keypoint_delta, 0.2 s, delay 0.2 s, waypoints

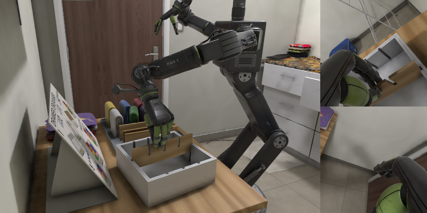R 39 63 1504, 0 100 0, -100 0 -7, 96, tips 15 -12 123, 21 106 124, 4 106 125, -13 107 122, -28 104 102. L -10 365 714, 4 100 0, -50 2 87, 1, tips 16 -38 124, 24 -55 126, 7 -55 126, -10 -43 56, -22 -42 51. Base. Camera 488, 0 32 95, 100 0 0

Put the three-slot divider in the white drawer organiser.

R500501501499500500499500500 L500510498502500500498500508t502486495i498507497m499507496r500501500l500500500 B500500500
